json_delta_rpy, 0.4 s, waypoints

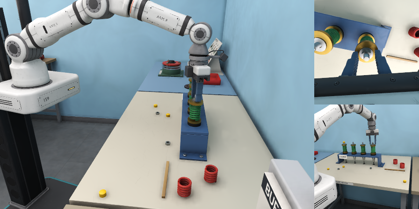R 784 70 214, 0 0 -100, 52 -86 0, 34. Base. Camera 928 -724 507, -32 87 -38, 94 35 1

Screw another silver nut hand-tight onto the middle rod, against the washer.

{"arm": {"position": {"x": -4.9, "y": -0.2, "z": 41.5}, "rotation": {"roll": 0.0, "pitch": 0.0, "yaw": 6.8}, "grip": 0.26}, "base": {"forward": -0.3, "left": 0.0, "turn_left": 0.0}}
